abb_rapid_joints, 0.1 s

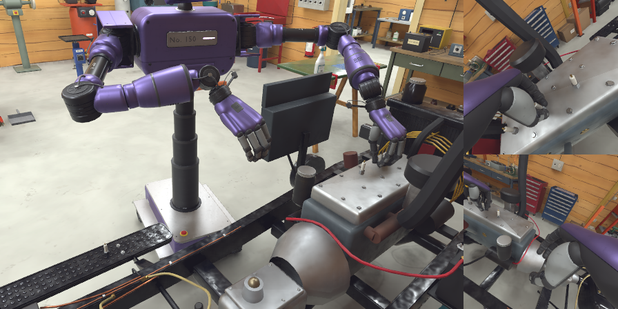R joints 77 29 -77 113 50 -70 74, 714 34 1020, -6 31 -95, 96 28 3, 66, tips 26 36 218, 37 128 220, 7 128 219, -22 129 212, -48 132 191. L joints 103 64 -120 90 66 -40 50, 859 641 899, 0 -1 -100, -99 -14 0, 9, tips 27 -64 217, 37 -98 220, 7 -101 219, -22 -94 213, -48 -98 191. Torso joints 496. Camera 1799 -674 1677, -77 43 -47, 46 88 5
T_ROB_R: MoveAbsJ [76.6,29.1,-76.5,112.8,49.5,-69.6,73.6], vmax, fine, tool0;
T_ROB_R: g_MoveTo 65.7;
T_ROB_R: Set_thumb [26.3,36.0,217.9];
T_ROB_R: Set_index [36.6,127.9,219.7];
T_ROB_R: Set_middle [6.8,127.9,219.3];
T_ROB_R: Set_ring [-21.8,128.9,212.5];
T_ROB_R: Set_little [-47.7,132.1,191.2];
T_ROB_L: MoveAbsJ [102.8,63.9,-120.0,89.8,65.7,-40.1,49.5], vmax, fine, tool0;
T_ROB_L: g_MoveTo 9.0;
T_ROB_L: Set_thumb [27.2,-64.0,217.0];
T_ROB_L: Set_index [37.1,-97.7,219.5];
T_ROB_L: Set_middle [6.9,-100.8,219.4];
T_ROB_L: Set_ring [-21.7,-94.1,212.7];
T_ROB_L: Set_little [-48.3,-98.1,190.7];
Set_torso [495.8];

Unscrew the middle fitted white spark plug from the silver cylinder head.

T_ROB_R: MoveAbsJ [76.6,29.1,-76.6,112.8,49.4,-69.6,73.6], vmax, fine, tool0;
T_ROB_R: g_MoveTo 66.2;
T_ROB_R: Set_thumb [26.3,35.5,217.5];
T_ROB_R: Set_index [36.4,127.1,220.0];
T_ROB_R: Set_middle [6.6,127.8,219.6];
T_ROB_R: Set_little [-47.7,132.2,191.2];
T_ROB_L: MoveAbsJ [102.2,61.8,-118.8,91.0,58.5,-49.1,66.8], vmax, fine, tool0;
T_ROB_L: g_MoveTo 0.0;
T_ROB_L: Set_thumb [28.0,-83.3,210.9];
T_ROB_L: Set_index [36.0,-86.1,215.5];
T_ROB_L: Set_middle [7.5,-93.8,216.2];
T_ROB_L: Set_ring [-21.7,-94.8,212.7];
T_ROB_L: Set_little [-48.3,-98.8,190.7];
